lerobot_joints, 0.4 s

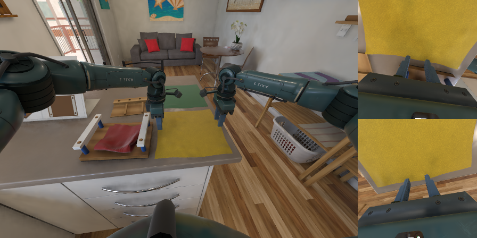R joints 91 38 -94 79 -88 87 -50, 545 -227 948, -1 0 -100, 100 0 -1, 38. L joints 104 7 -118 65 -65 74 -40, 549 37 947, 0 0 -100, -100 1 0, 38. Torso joints 390. Base. Head -5 40. Camera 114 -8 1328, 77 -7 -64, -9 -100 0
{"right_j1.pos": 91.5, "right_j2.pos": 38.3, "right_j3.pos": -94.1, "right_j4.pos": 78.6, "right_j5.pos": -87.9, "right_j6.pos": 87.4, "right_j7.pos": -50.0, "right_grip.pos": 35, "left_j1.pos": 104.2, "left_j2.pos": 7.0, "left_j3.pos": -117.8, "left_j4.pos": 65.1, "left_j5.pos": -65.4, "left_j6.pos": 73.7, "left_j7.pos": -39.6, "left_grip.pos": 34, "t1.pos": 389.8, "forward.pos": 0.0, "left.pos": 0.0, "turn_left.pos": 0.0, "pan.pos": -5.2, "tilt.pos": 39.6}

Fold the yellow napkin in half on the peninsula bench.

{"right_j1.pos": 88.4, "right_j2.pos": 38.1, "right_j3.pos": -95.0, "right_j4.pos": 76.7, "right_j5.pos": -89.6, "right_j6.pos": 84.1, "right_j7.pos": -52.1, "right_grip.pos": 35, "left_j1.pos": 101.5, "left_j2.pos": 5.9, "left_j3.pos": -120.3, "left_j4.pos": 63.8, "left_j5.pos": -65.6, "left_j6.pos": 70.2, "left_j7.pos": -39.6, "left_grip.pos": 34, "t1.pos": 389.6, "forward.pos": 0.0, "left.pos": 0.1, "turn_left.pos": 0.0, "pan.pos": -5.2, "tilt.pos": 39.6}
